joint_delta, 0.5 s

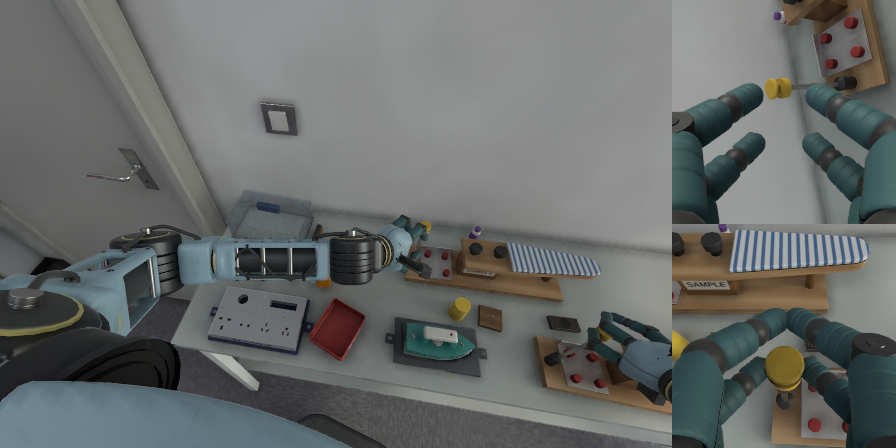R joints -27 54 7 112 52 -28 90, 493 -363 1020, 78 20 -59, 25 -97 0, 0, tips 18 -4 131, 19 8 131, -19 17 131, -19 -17 131. L joints 37 37 -70 115 4 -56 68, 512 20 1055, 74 -36 -57, -59 7 -80, 25, tips 19 21 131, 19 -21 131, -19 -21 131, -19 21 131. Torso joints 875. Base. Head 23 52. Camera 122 28 1568, 57 24 -79, 39 -92 0

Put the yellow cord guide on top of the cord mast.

R489492495492497517490501t500502499i500496498m500495499r500505499 L500500500500500500500501t500500500i500500500m500500500r500500500 B500500500
